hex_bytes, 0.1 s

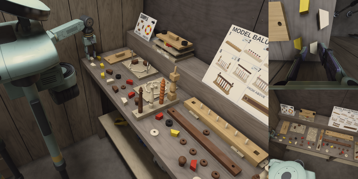R -308 718 1331, 0 100 0, -84 0 -55, 38. Base. Camera 763, 0 61 79, 100 0 0

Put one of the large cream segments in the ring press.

8017F8830800800800AED800800800
